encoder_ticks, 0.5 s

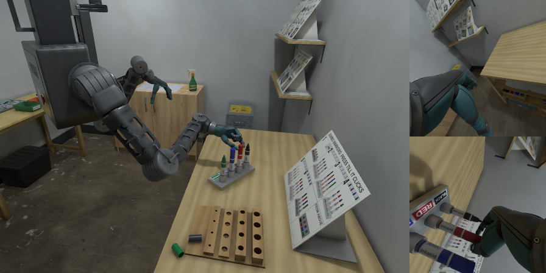R joints 18 32 -31 99 -39 -91 4, 550 -429 157, -9 -94 -32, 99 -10 1, 13, tips 15 28 124, 15 67 125, 7 45 64, -10 43 57. L joints 20 -7 -27 128 -16 -115 18, 454 70 270, 0 0 -100, -100 0 0, 96, tips 15 12 123, 21 -106 124, 4 -106 125, -13 -107 122. Torso joints 418. Camera -189 -1026 669, 59 67 -44, 76 -65 2
2254,2409,1697,3175,1606,1018,2093,13,15,28,124,15,67,125,7,45,64,-10,43,57,2272,1966,1740,3509,1872,738,2249,96,15,12,123,21,-106,124,4,-106,125,-13,-107,122,418

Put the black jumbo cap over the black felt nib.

2262,2410,1707,3193,1613,1004,2076,21,15,22,124,15,71,125,7,43,70,-10,41,65,2273,1965,1740,3509,1872,738,2249,96,15,12,123,21,-106,124,4,-106,125,-13,-107,122,418
